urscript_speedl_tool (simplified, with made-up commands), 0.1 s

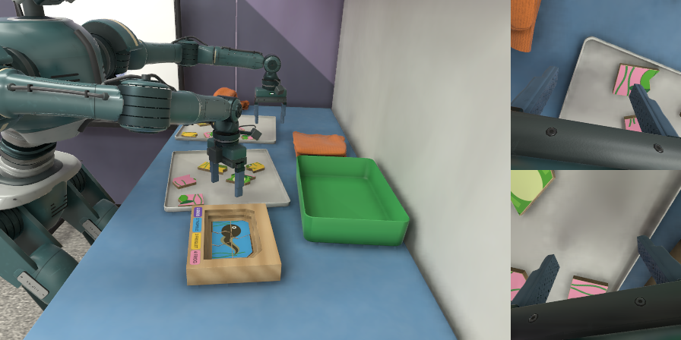R -65 454 895, 0 100 1, 66 1 -75, 95. L 65 413 1360, 0 100 1, -100 0 -10, 86. Base. Camera 498, 1 42 91, 100 -3 0

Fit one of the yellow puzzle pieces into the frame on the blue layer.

right: speedl(in_tool([0.000, 0.000, 0.000, 0.00, 0.00, 0.00]), a=5)
right: rq_move(36)
left: speedl(in_tool([0.000, 0.000, 0.000, 0.00, 0.00, 0.00]), a=5)
left: rq_move(55)
set_base([0.000, 0.000, 0.45])
